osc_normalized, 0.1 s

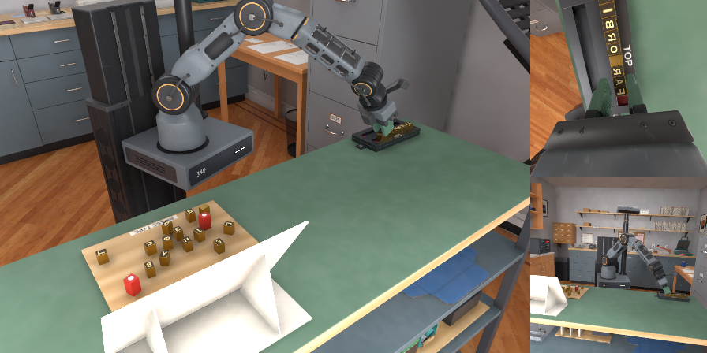R 544 356 917, 14 48 -87, 96 -29 0, 25. Base. Camera 975 -764 1442, -53 67 -51, 79 61 -2

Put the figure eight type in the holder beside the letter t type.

[-0.023, -0.120, 0.066, 0.000, 0.000, 0.116, 0.47, 0.000, 0.000, 0.000]
